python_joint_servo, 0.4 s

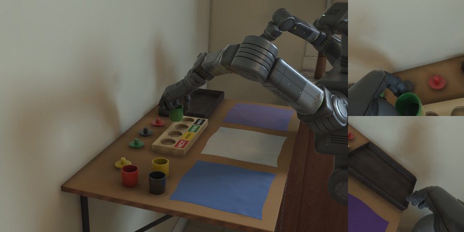R joints 117 56 -75 117 -94 88 -131, 454 -195 1082, 0 0 -100, 98 22 0, 96, tips 15 -12 123, 21 106 124, 4 106 125, -13 107 122, -28 104 102. L joints -26 135 33 111 83 -47 96, 549 254 1002, 14 -27 -95, -89 -46 0, 43, tips 15 -15 124, 23 -73 125, 6 -73 125, -10 -42 56, -22 -42 51. Torso joints 211. Base. Camera -210 1457 1531, 50 -79 -36, -84 -54 1
right.servo_j([2.046, 0.975, -1.317, 2.039, -1.634, 1.541, -2.281])
right.gripper.move(0.096)
right.move_thumb(0.015, -0.012, 0.123)
right.move_index(0.021, 0.106, 0.124)
right.move_middle(0.004, 0.106, 0.125)
right.move_ring(-0.013, 0.107, 0.122)
right.move_little(-0.028, 0.104, 0.102)
left.servo_j([-0.460, 2.358, 0.584, 1.934, 1.441, -0.823, 1.674])
left.gripper.move(0.043)
left.move_thumb(0.015, -0.015, 0.124)
left.move_index(0.023, -0.073, 0.125)
left.move_middle(0.006, -0.073, 0.125)
left.move_ring(-0.010, -0.042, 0.056)
left.move_little(-0.022, -0.042, 0.051)
torso.move(0.211)
base.move(0.000, 0.000, 0.000)

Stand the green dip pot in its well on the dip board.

right.servo_j([2.046, 0.976, -1.317, 2.040, -1.634, 1.541, -2.280])
left.servo_j([-0.571, 2.352, 0.668, 1.976, 1.330, -0.811, 1.734])
left.gripper.move(0.028)
left.move_thumb(0.016, -0.030, 0.122)
left.move_index(0.023, -0.067, 0.124)
left.move_middle(0.006, -0.066, 0.123)
left.move_ring(-0.011, -0.042, 0.056)
left.move_little(-0.021, -0.041, 0.052)
